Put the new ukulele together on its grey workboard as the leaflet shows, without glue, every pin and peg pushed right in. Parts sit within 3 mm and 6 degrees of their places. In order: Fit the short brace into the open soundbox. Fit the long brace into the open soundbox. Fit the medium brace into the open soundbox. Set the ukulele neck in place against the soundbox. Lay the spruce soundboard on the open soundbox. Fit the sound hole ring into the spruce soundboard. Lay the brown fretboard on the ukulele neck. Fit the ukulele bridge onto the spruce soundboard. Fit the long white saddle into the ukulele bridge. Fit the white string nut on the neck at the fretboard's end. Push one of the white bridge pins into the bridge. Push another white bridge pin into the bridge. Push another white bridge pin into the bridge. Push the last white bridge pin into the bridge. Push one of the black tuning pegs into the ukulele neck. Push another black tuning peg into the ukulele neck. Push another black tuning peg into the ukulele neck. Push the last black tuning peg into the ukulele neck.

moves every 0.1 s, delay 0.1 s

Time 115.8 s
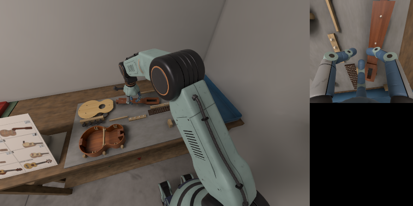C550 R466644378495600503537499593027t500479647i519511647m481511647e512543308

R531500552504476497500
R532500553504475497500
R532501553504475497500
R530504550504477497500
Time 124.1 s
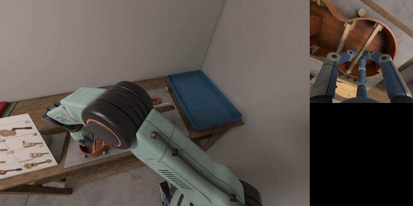C550 R417652313508600503403508477012t500481646i509507646m491507645e483547283

hold
Rt500501500
Rt500501500
R500499500
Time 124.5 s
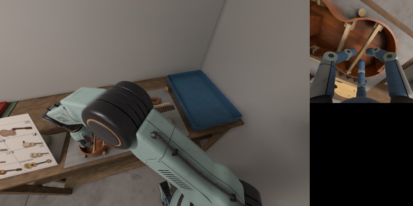C550 R417652313508600503403508477026t500478647i518511647m482511646e483547283

R500493500
R501486502500502500500
R503477508500509501500
R507474517500519502500
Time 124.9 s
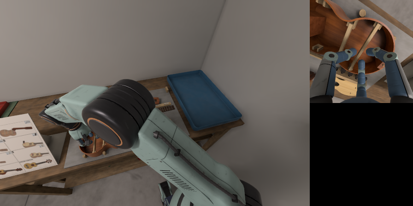C550 R417648314508600503402508480026t500479647i518511647m482511646e484546283

R513482530500534504500
R517494541500547506500
R519500546500552506500
R520500547499554506500
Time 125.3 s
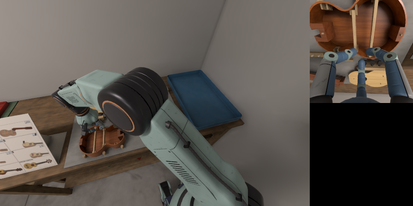C550 R424642331501600500411501546026t500479647i518511647m482511646e492542290

R519501546497553506500
R518505544496551506500
R514521534497539504500
R509535523498525502500
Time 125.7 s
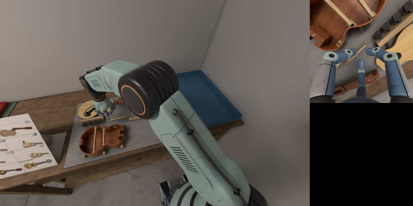C550 R431646349492600498464499593026t500479647i518511647m482511646e497546299

R504534510499512501500
R501523503
R500511499
R500504499501500500500
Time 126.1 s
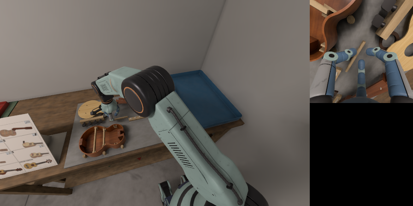C550 R433656352492600498474500597026t500479647i518511647m482511646e496550302

hold
hold
R500506500
R501511500
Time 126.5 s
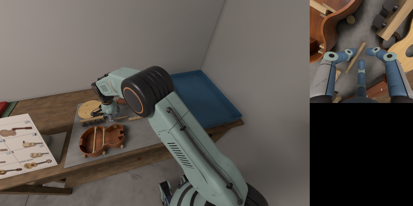C550 R433658351492600498475499597026t500479647i518511647m482511646e495551303

R501512500
R501509500
R501505500
R500502500
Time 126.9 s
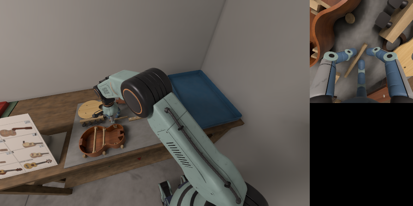C550 R433662351492600498475499597026t500479647i518511647m482511646e495553303

hold
hold
Rt500505500i496497500m503498500
hold
Rt500505500i495497500m503498500
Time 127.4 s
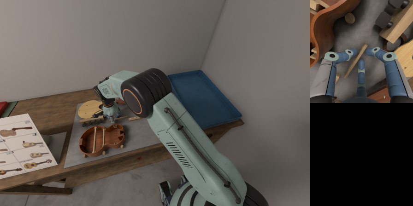C550 R433662351492600498475499597022t500482647i517509647m483510646e495553303

Rt500505500i495497500m504498500
Rt500505500i495497500m504498500
Rt500501500i497498500m504498500
Rt500499499i500500499m504497500
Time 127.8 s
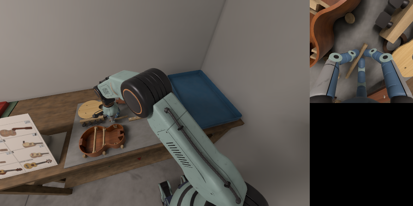C550 R433662351492600498475499597013t500486647i511507648m487508647e495553303

Rt500499499m504497500
Rm504497500
Rm505496500
Rt500503499i498498499m502498498
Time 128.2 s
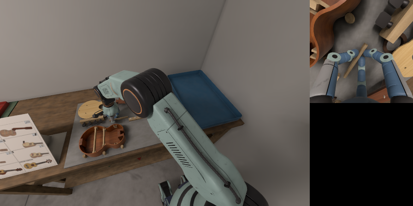C550 R433662351492600498475499597011t500484647i512507646m491506647e495553303

Rt500507497i493495496m506496495
Rt500510495i489493494m509494493
Rt500510495m508493494
R500499500i494495496
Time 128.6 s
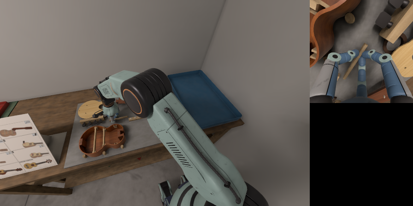C550 R433662351492600498475499597005t500486646i507505644m494505645e495553303

R500492500i495495497m507492495
R500483499m506492495
R501471498499498500500
R502462494500494500500
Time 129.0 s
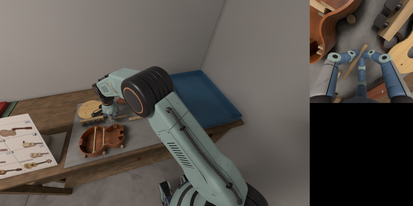C550 R433654351491600498473500596004t500486646i507505644m494505645e496549302

R507467481501478499500
R511477466501461498500
R513488459501452498500t500510495i496494497m505491496
R514496457500449498500
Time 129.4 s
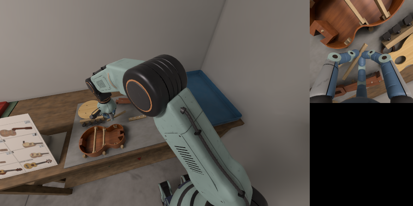C550 R436644341494600497438499578004t500486646i507505644m494505645e500540296

R514500456499448498500
R513501457499449499500
R513501460499453499500
R511501466498460499500
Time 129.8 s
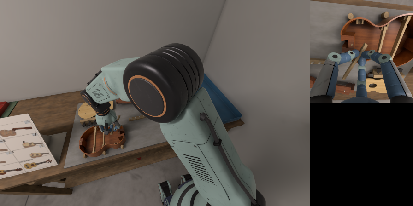C550 R443643320500600494400500504004t500486646i507505644m494505645e504530286

R507505477498472500500
R504509488498485500500i497494497m504491495
R502507495499494500500
hold
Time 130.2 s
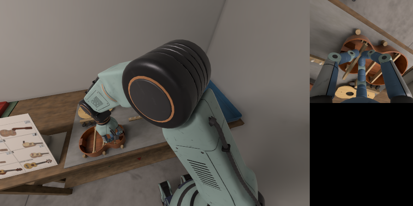C550 R445646313502600492403500476004t500486646i507505644m494504645e505529284

hold
R499503500498499499500
R498507499496498499500i498494498m504490496
R498508499
